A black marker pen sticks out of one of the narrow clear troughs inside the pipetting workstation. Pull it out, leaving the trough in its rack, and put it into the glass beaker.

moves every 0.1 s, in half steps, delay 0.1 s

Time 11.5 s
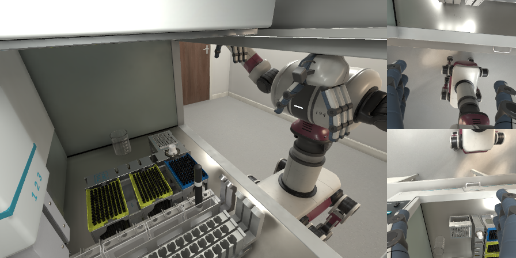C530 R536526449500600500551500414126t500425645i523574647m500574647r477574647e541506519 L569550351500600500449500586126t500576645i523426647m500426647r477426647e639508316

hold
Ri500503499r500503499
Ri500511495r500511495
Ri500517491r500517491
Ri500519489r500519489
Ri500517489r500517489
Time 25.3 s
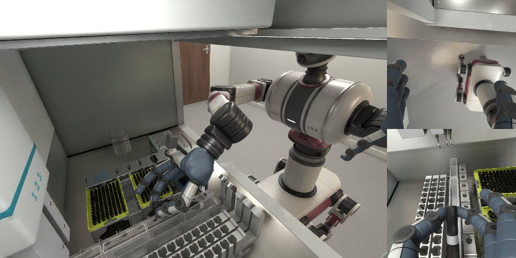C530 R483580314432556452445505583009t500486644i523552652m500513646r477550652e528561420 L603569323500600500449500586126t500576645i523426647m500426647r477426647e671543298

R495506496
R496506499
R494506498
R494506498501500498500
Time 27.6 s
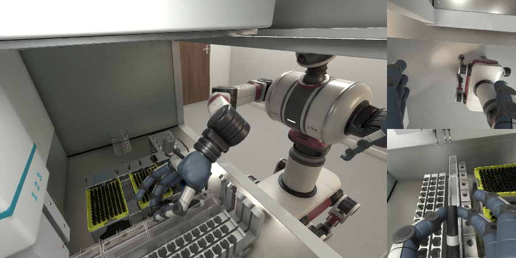C530 R482582313433557452445506584009t500486644i523543651m500513646r477535651e529562419 L603569323500600500449500586126t500576645i523426647m500426647r477426647e671543298

R496506499
R494508498
R495508496
R497508497
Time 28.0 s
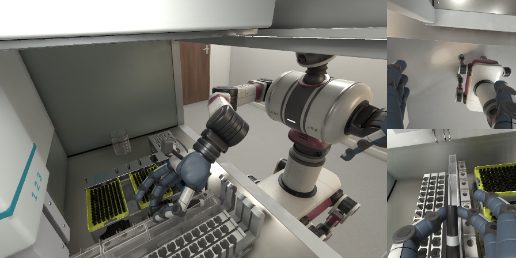C530 R482582313434558453446506584009t500486644i523543651m500513646r477535651e530562418 L603569324500600500449500586126t500576645i523426647m500426647r477426647e671543298

hold
R496506499503500499500
R497508497
R497508497
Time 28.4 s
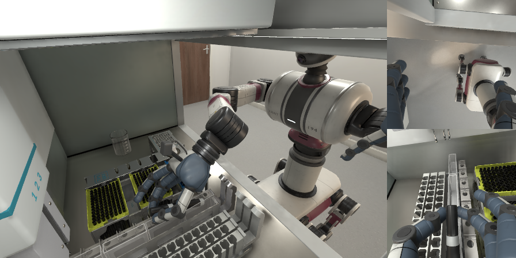C530 R482583312434559453446506584009t500486643i523543651m500512646r477535651e530562418 L603569324500600500449500586126t500576645i523426647m500426647r477426647e671543298

hold
R498502499i500496499r500496499
R500502500e499510497
R498506499i500496499r500497499
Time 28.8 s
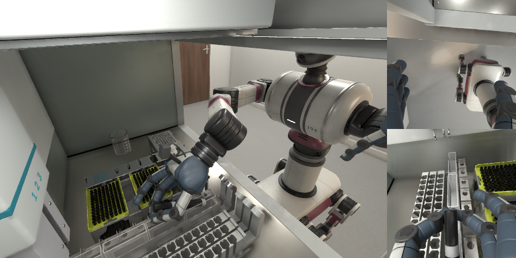C530 R481584312434559453446506584000t500491642i523542651m500503642r477534651e531562417 L603569323500600500449500586126t500576645i523426647m500426647r477426647e671543298

Ri500496499r500497498
R501504498500502500500i500496499
Ri500496499r500497498
R498504499i500496499r500497498
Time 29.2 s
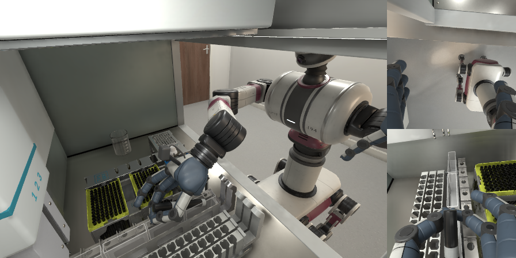C530 R481585312434559454446506584000t500491642i523537649m500503642r477530649e531564417 L603569324500600500449500586126t500576645i523426647m500426647r477426647e671543298

Ri500497498
Ri500497498r500498499
Ri500497498
Rt500493502m500506503
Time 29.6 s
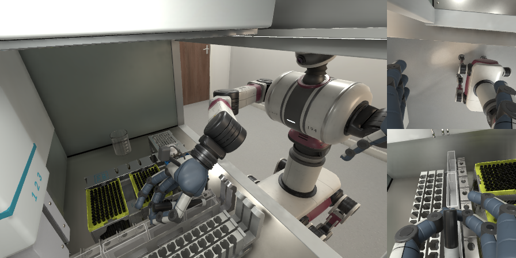C530 R481586312434559454446506584000t500491642i523532647m500503642r477526647e531564416 L603569323500600500449500586126t500576645i523426647m500426647r477426647e671543298

Rt500486503i500499500m500509504
Rt500486503m500509503
Rt500487502m500508502
Rm500508501
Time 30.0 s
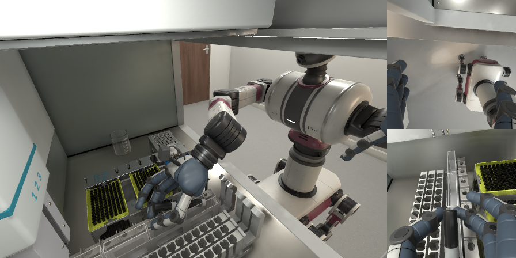C530 R481586312434559454446506584013t500480644i523531647m500511645r477526647e531564416 L603569323500600500449500586126t500576645i523426647m500426647r477426647e671543298

Rm500508501
Rm500508501
Rm500508501
hold
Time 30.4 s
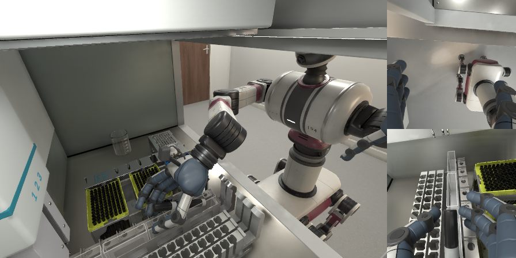C530 R481586312434559454446506584027t500474645i523531647m500519646r477526647e531564416 L603569323500600500449500586126t500576645i523426647m500426647r477426647e671543298

Rm500504500
hold
hold
hold
R505492504497500501500
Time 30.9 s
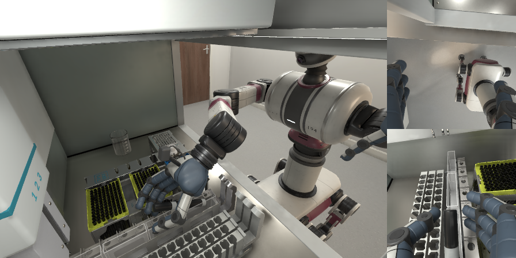C530 R481586312434559454446506584032t500474645i523531647m500524646r477526647e531564416 L603569323500600500449500586126t500576645i523426647m500426647r477426647e671543298

R510482508497498503500
R511478510497498503500
R512480508497500503500
R508484507495500502500
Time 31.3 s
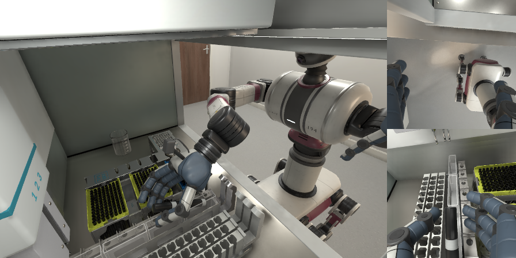C530 R483582313433557452446506584033t500474645i523531647m500524646r477526647e528563419 L603569324500600500449500586126t500576645i523426647m500426647r477426647e671543298

R507486505
R503492503499500502500
R502496501
hold
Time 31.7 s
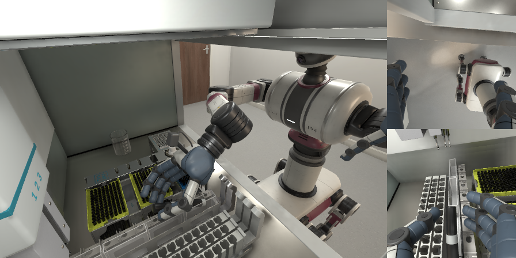C530 R484580314432555451446507584033t500474645i523531647m500524646r477526647e527562421 L603569323500600500449500586126t500576645i523426647m500426647r477426647e671543298

hold
Rt500509500m500492501
Rt500519496m500486496
Rt500521494m500486496
Rt500521492m500486495
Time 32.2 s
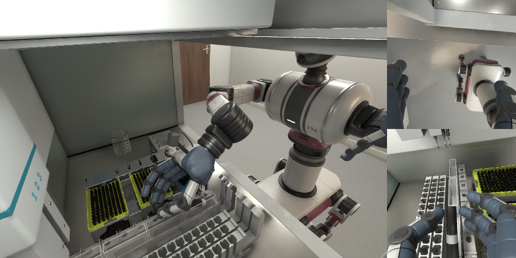C530 R484579314432555451446507584015t500484644i523531647m500516645r477526647e527562421 L603570323500600500449500586126t500576645i523426647m500426647r477426647e671543298

Rt500520491m500487495
Rt500521490
Rt500521489
Rt500519490m500484494
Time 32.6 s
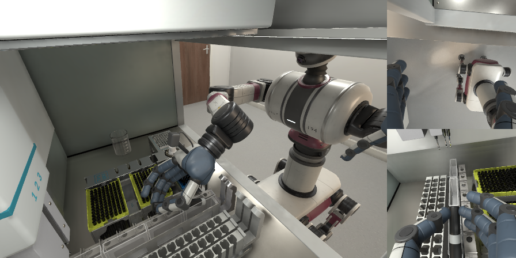C530 R484579314432555451445507584010t500491642i523531647m500518646r477526647e527562421 L603570323500600500449500586126t500576645i523426647m500426647r477426647e671543298

Rm500483493
Rt500517491m500482493
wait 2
Rm500488497
Rm500487496
hold
